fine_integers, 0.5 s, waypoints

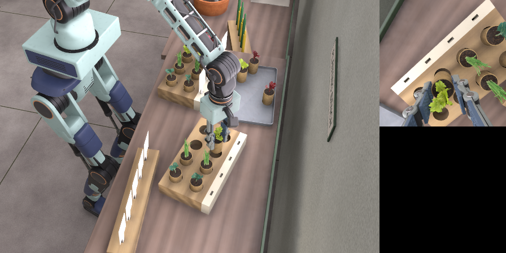R 601 -145 122, 0 -1 -100, -50 -87 0, 37. Camera 823 -858 1091, -25 58 -77, 92 40 0
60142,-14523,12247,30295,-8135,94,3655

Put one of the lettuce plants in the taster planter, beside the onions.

60026,-14531,10557,30322,-8286,109,3649
